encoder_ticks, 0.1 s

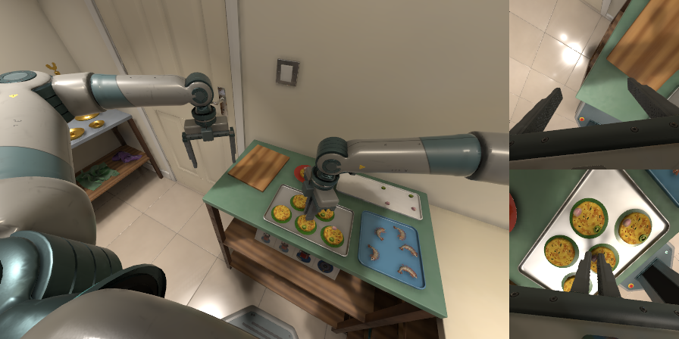R joints 95 16 -107 112 -91 74 -24, 496 -1 37, -1 0 -100, -87 -49 1, 12. L joints 102 64 -103 117 94 -86 87, 517 368 122, 0 0 -100, 57 -82 0, 128. Torso joints 701. Base. Camera 130 35 578, 64 28 -71, 41 -91 0
3126,2229,832,3317,1009,2887,1772,12,3213,2780,875,3380,3117,1072,3038,128,701,0,0,2048

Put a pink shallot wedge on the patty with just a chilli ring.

3120,2228,828,3313,1002,2884,1771,16,3213,2780,875,3380,3117,1072,3038,128,701,0,0,2048
